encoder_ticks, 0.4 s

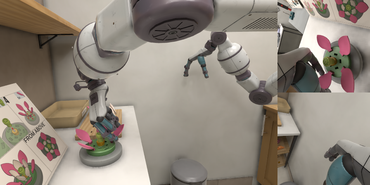R joints 67 20 -25 123 21 -115 35, 684 -113 1022, 0 0 -100, 100 0 0, 119, tips 21 -14 152, 30 130 154, 6 130 155. L joints 120 67 -110 81 104 -104 135, 612 541 881, -16 -55 -82, 68 -66 32, 26, tips 22 -27 153, 22 -90 154, 8 -55 79. Torso joints 438. Base. Camera 110 858 1151, 74 -64 -21, -66 -75 -2
2810,2277,1761,3448,2291,736,2448,119,21,-14,152,30,130,154,6,130,155,3411,2810,799,2972,3226,866,3578,26,22,-27,153,22,-90,154,8,-55,79,438,0,0,2048

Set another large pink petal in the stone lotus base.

2810,2277,1761,3448,2291,736,2448,119,21,-14,152,30,130,154,6,130,155,3408,2809,799,2971,3225,869,3578,11,22,-28,153,22,-89,154,8,-55,79,438,0,0,2048
